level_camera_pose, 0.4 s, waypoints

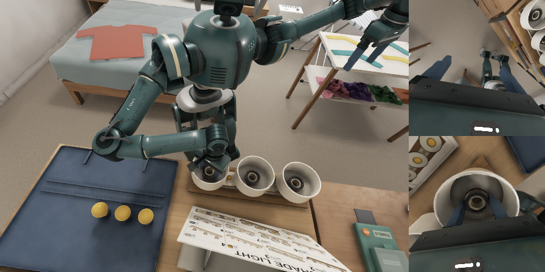R 63 646 311, -1 100 -1, -81 0 59, 53. L 531 335 562, 0 100 0, -89 0 -46, 110. Base. Camera 736, 5 81 58, 100 -7 0
R516662328499600499419500559053 L633584390500600500411500454110 B500500500

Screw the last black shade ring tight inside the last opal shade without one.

R516662328499600499419500559068
